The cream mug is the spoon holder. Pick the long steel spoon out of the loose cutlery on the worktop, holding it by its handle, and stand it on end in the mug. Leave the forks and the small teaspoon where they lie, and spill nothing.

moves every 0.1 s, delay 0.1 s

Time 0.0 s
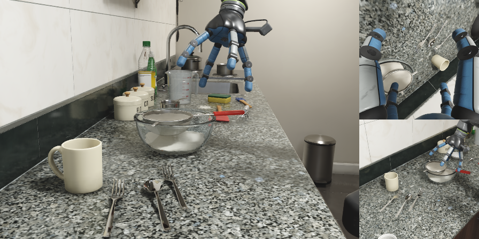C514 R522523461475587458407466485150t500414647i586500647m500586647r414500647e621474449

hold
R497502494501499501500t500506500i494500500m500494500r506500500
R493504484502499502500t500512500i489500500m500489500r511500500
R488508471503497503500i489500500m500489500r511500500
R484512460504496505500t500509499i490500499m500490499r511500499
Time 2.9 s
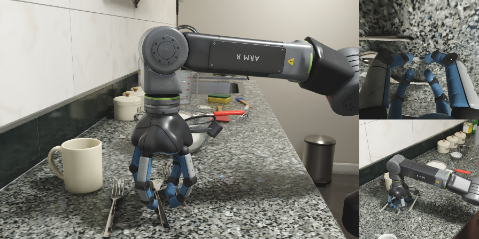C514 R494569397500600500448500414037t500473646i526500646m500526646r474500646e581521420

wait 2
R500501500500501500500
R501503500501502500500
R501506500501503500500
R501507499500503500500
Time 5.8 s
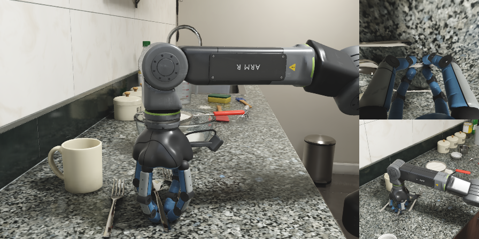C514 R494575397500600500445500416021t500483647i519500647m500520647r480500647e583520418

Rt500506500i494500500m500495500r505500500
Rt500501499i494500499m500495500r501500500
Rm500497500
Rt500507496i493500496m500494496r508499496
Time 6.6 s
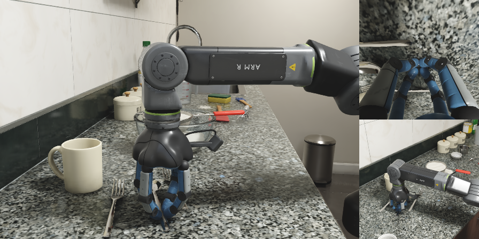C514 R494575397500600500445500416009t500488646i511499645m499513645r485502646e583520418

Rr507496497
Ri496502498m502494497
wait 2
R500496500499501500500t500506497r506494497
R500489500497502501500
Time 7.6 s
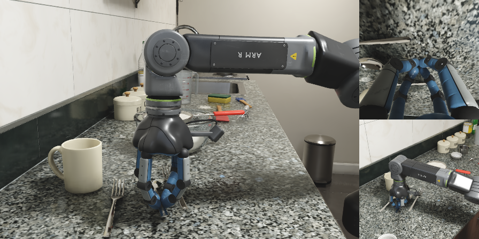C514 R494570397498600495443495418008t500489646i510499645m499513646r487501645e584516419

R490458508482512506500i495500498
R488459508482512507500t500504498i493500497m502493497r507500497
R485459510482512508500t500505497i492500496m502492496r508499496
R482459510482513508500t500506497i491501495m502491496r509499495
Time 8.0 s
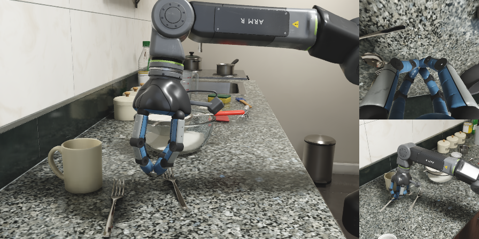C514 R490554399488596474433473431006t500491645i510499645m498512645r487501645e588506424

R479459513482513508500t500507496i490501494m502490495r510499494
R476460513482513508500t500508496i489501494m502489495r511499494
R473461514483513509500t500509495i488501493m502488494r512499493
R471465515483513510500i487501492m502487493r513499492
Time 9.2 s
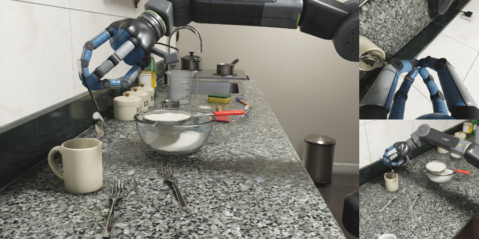C514 R460520413437555444436423497005t500491645i510499645m497511645r488501645e590497438

R483499508492508509500
R489500506494506507500
R494500503497504504500
hold
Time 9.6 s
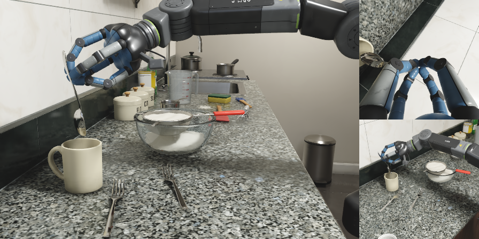C514 R454518416427542446445417511005t500491645i510499645m497511645r488501645e591496439

hold
hold
R503506501503499502500
R506514503505498504500
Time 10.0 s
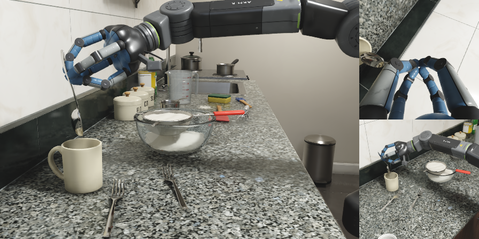C514 R453518417424539447447416514005t500491645i509499645m497511645r488501645e591496439

R507527502505497504500
R505538500504497503500
R503546499503498502500
R501547499
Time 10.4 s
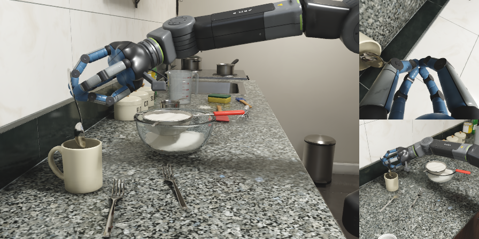C514 R455528417425538447451413508005t500491645i509499645m497511645r488501645e593494439

R501540500501500500500
R500531500
R500521500
R500515500
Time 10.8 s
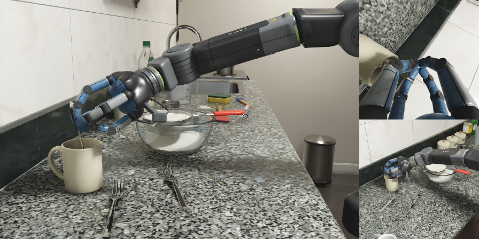C514 R455541417424539447451413506005t500491645i509499645m497511645r488501645e591496439

R500508500
hold
R500500500
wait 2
Rt500506496i490501494m503490494r510499494
R501499501t500493500i504501499m503504499r497499499
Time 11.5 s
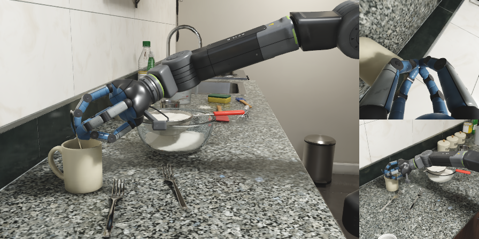C514 R455544417425539447451413506005t500491645i509499645m497511645r488501645e590497439

R502499501t500480501i521501501m503519501r481499501
R503498502t500478501i526502502m502525502r476499502
R505498503t500478501i526501502m501525503r477500502
R508496506t500489500i514501501m500513501r488500501
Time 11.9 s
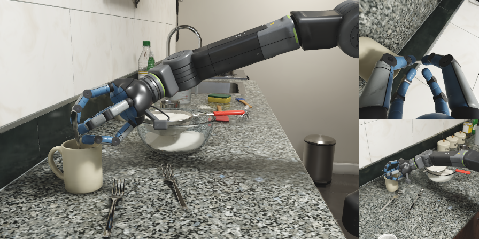C514 R456544417424539447451413506033t500475646i523499646m500524645r476500646e591496439

R514492511i505500500
R521485515
R529476521
R534468524
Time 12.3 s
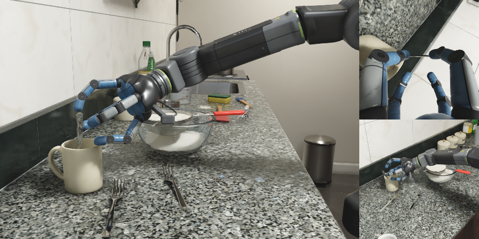C514 R460541421424539447451413506056t500464646i537500646m500536646r464500646e594492441

R535461525
R532458523
R526462518
R519470514
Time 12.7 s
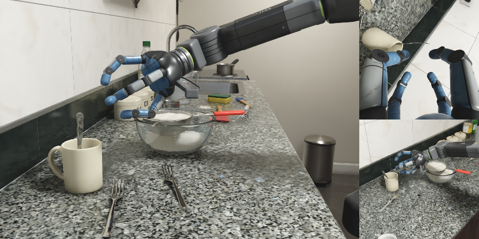C514 R472529429424538447451413507056t500464646i537500646m500536646r464500646e606482444

R510482508
hold
hold
R500500500
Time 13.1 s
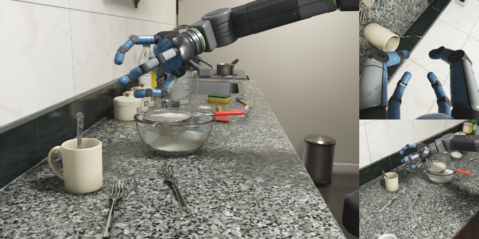C514 R477521432424539447451413506056t500464646i537500646m500536646r464500646e612479446

hold
hold
hold
hold
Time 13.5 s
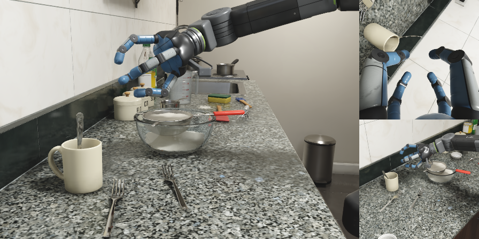C514 R477521432425539447451413506056t500464646i537500646m500536646r464500646e612479446

hold
hold
hold
hold
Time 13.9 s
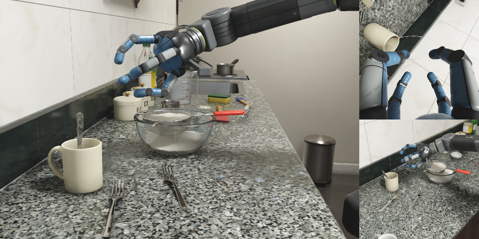C514 R477521432425539447451413506056t500464646i537500646m500536646r464500646e612479446

done
